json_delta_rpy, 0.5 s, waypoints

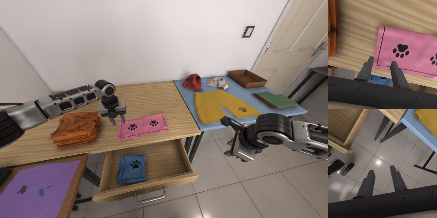R 345 -266 913, 26 0 -96, 82 -52 22, 36. L 515 242 883, 0 0 -100, 23 -97 0, 39. Base. Head 0 42. Camera 124 0 1329, 74 0 -67, 0 -100 0

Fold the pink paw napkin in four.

{"right": {"position": {"x": 5.8, "y": 7.3, "z": -0.1}, "rotation": {"roll": 0.0, "pitch": 0.0, "yaw": 1.0}}, "left": {"position": {"x": -6.1, "y": 13.2, "z": -0.1}, "rotation": {"roll": 0.0, "pitch": -0.1, "yaw": 1.4}}, "base": {"forward": 0.0, "left": 0.0, "turn_left": -0.2}, "head": {"pan": -0.1, "tilt": 0.0}}
